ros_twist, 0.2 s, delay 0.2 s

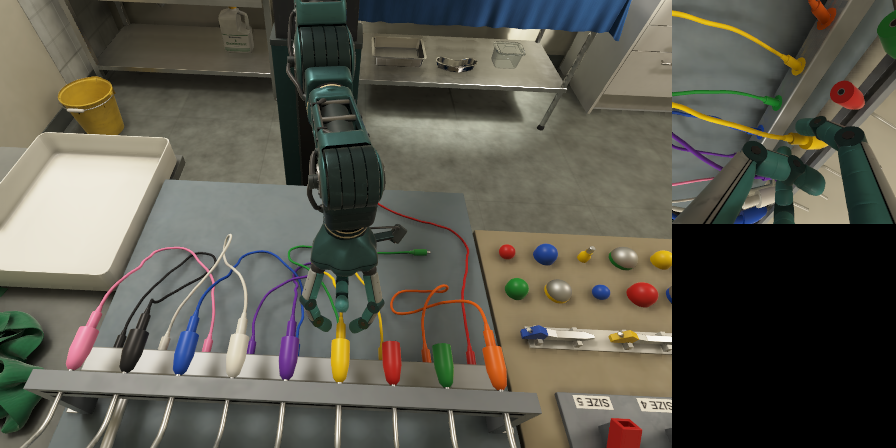R 641 81 997, 51 0 -86, 86 0 51, 35, tips 0 30 106, 21 12 152, -21 12 152. Base. Camera 876 67 1526, -61 0 -79, -3 100 3

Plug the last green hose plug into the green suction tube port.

twist: {linear: {x: -0.091, y: 0.079, z: 0.058}, angular: {x: 0.05, y: -0.48, z: 0.69}}
gripper: {position: 0.034}
thumb: {thumb_x: 0.000, thumb_y: 0.000, thumb_z: 0.000}
index: {index_x: 0.000, index_y: 0.000, index_z: 0.000}
middle: {middle_x: 0.000, middle_y: 0.000, middle_z: 0.000}
cmd_vel: {linear: {x: 0.000, y: 0.000}, angular: {z: 0.00}}
